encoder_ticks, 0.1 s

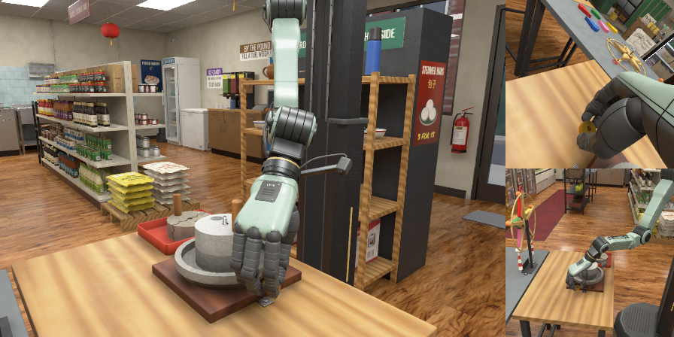R joints -60 25 76 -15 -68 25, 447 564 78, 0 0 -100, 81 59 0, 20, tips 20 35 148, 28 73 150, 5 75 150, -16 69 146. Torso joints 760. Camera 712 1005 371, -45 -87 -21, -89 46 0
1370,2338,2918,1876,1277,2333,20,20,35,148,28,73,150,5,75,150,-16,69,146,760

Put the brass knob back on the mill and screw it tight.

1374,2354,2996,1896,1185,2287,5,21,49,144,27,65,147,6,69,148,-16,69,146,760
